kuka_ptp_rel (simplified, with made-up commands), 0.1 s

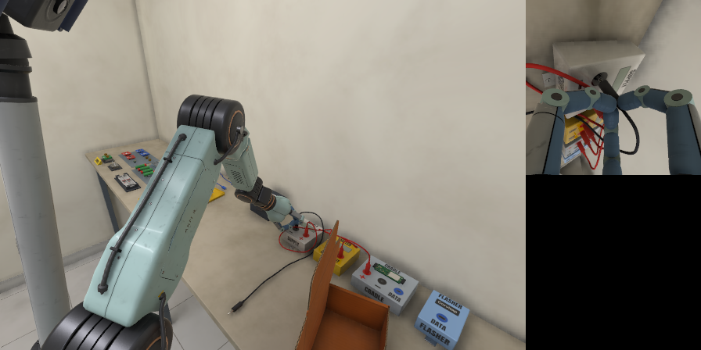R joints -30 36 100 -89 38 122, 583 193 73, 67 -27 -70, 68 -18 72, 4, tips 0 -5 127, 9 9 130, -11 3 129. Torso joints 243. Base. Camera -26 -288 629, 61 67 -43, 74 -67 1

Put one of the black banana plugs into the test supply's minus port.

PTP_REL {A1 0.06, A2 0.15, A3 -0.01, A4 -0.22, A5 -0.05, A6 0.23}
GRIP(0.0)
